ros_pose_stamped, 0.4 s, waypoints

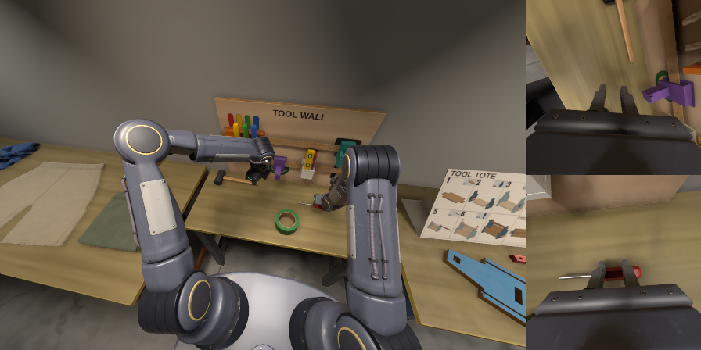R 567 -197 794, 50 0 -86, -1 -100 0, 30. L 520 122 963, 23 15 -96, 91 -39 16, 26. Base. Camera 50 13 1549, 64 11 -76, 17 -99 0
right_pose: {position: {x: 0.5675, y: -0.1972, z: 0.7937}, orientation: {x: -0.965, y: 0.005, z: -0.261, w: 0.000}}
right_gripper: {position: 0.0303}
left_pose: {position: {x: 0.5204, y: 0.1224, z: 0.9634}, orientation: {x: 0.823, y: 0.550, z: 0.142, w: 0.000}}
left_gripper: {position: 0.0259}
base: {forward: 0.0000, left: 0.0000, turn_left: 0.000}

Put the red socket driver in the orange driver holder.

right_pose: {position: {x: 0.5461, y: -0.1970, z: 0.8013}, orientation: {x: -0.965, y: 0.005, z: -0.261, w: 0.000}}
left_pose: {position: {x: 0.5018, y: 0.0838, z: 0.9126}, orientation: {x: 0.725, y: 0.688, z: 0.015, w: -0.001}}
base: {forward: -0.0002, left: -0.0001, turn_left: 0.000}
